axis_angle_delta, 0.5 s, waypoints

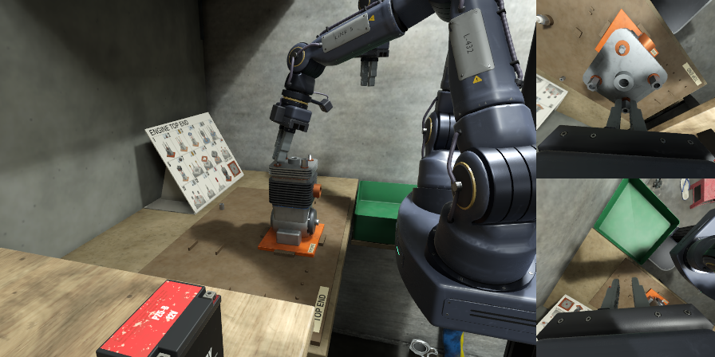R 279 -411 1191, 0 0 -100, -70 72 0, 21. L 457 -21 1038, 24 18 -96, -61 79 -1, 13. Base. Camera 242 742 1242, 29 -91 -31, -95 -30 -1

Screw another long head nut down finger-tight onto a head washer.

right position: 0.1 0.0 0.0
left position: -0.1 0.6 -0.1; rotation: 0.00 0.01 -1.00 63.9; gripper: 0.0
base: 0.0 0.0 0.0
